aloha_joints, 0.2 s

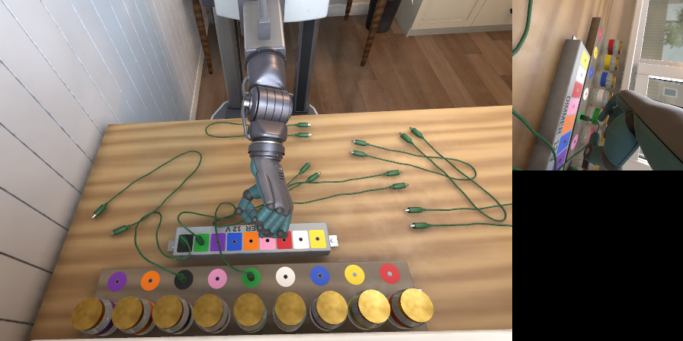R joints -10 79 112 -20 -18 -44, 813 84 88, 62 -52 -59, 65 76 1, 7, tips 17 29 104, 18 67 105, 7 36 87, -8 32 79, -18 32 71. Torso joints 609. Base. Camera 1004 143 582, -55 -11 -83, -13 99 -5
[-0.166, 1.380, 0.112, -0.347, -0.310, -0.764, 0.08, 0.017, 0.029, 0.104, 0.018, 0.067, 0.105, 0.007, 0.036, 0.087, -0.008, 0.032, 0.079, -0.018, 0.032, 0.071, 0.609, 0.000, 0.000, 0.000]

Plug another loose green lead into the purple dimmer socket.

[-0.194, 1.391, 0.110, -0.615, -0.426, -0.404, 0.08, 0.017, 0.029, 0.104, 0.018, 0.066, 0.105, 0.006, 0.036, 0.087, -0.008, 0.031, 0.078, -0.018, 0.032, 0.071, 0.609, 0.000, 0.000, 0.000]
